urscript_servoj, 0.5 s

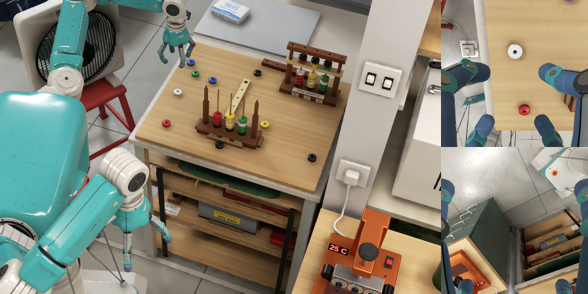R joints 147 78 -95 93 135 -115 -40, 349 -296 1197, 0 0 -100, 0 100 0, 126, tips 0 -73 123, 72 0 123, 0 72 123, -72 0 123. L joints 78 115 -73 105 -71 88 36, 345 558 928, -1 0 -100, 89 46 -1, 62, tips 0 37 123, 37 0 123, 0 -38 123, -37 0 123. Torso joints 313. Base. Camera 543 -1028 2349, -2 65 -76, 100 6 3
servoj([2.5607, 1.3666, -1.6603, 1.6184, 2.3537, -2.0099, -0.6969]) # right
rq_move(0) # right
set_thumb([0.000, -0.073, 0.123]) # right
set_index([0.072, 0.000, 0.123]) # right
set_middle([0.000, 0.072, 0.123]) # right
set_ring([-0.072, 0.000, 0.123]) # right
servoj([1.3621, 2.0043, -1.2737, 1.8299, -1.2367, 1.5290, 0.6288]) # left
rq_move(130) # left
set_thumb([0.000, 0.037, 0.123]) # left
set_index([0.037, 0.000, 0.123]) # left
set_middle([0.000, -0.038, 0.123]) # left
set_ring([-0.037, 0.000, 0.123]) # left
set_torso([0.313])
set_base([0.000, 0.000, 0.0000])

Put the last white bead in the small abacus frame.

servoj([1.2184, 1.9625, -1.3785, 1.8779, -1.3045, 1.2714, 0.6463]) # left
set_thumb([0.000, 0.038, 0.123]) # left
set_index([0.038, 0.000, 0.123]) # left
set_middle([0.000, -0.037, 0.123]) # left
set_ring([-0.038, 0.000, 0.123]) # left
